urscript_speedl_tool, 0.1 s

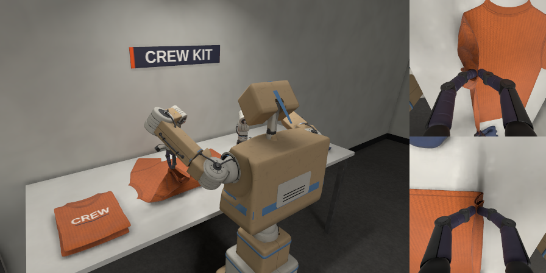R 242 761 1475, 1 100 0, 55 -1 -84, 0, tips 0 -11 144, 0 6 142. L -176 650 1195, -9 99 13, -54 -16 82, 0, tips 0 7 146, 0 -9 146. Base. Camera 1633, 0 37 93, 100 -1 0

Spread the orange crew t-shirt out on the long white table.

speedl(in_tool([0.000, 0.000, 0.000, 0.00, 0.00, 0.00]), a=5) # right
rq_move(255) # right
set_thumb([0.000, 0.000, 0.000]) # right
set_index([0.000, 0.000, 0.000]) # right
speedl(in_tool([0.001, 0.010, -0.001, 0.00, 0.00, 0.00]), a=5) # left
rq_move(255) # left
set_thumb([0.000, 0.000, 0.000]) # left
set_index([0.000, 0.000, 0.000]) # left
set_base([0.000, 0.000, 0.00])
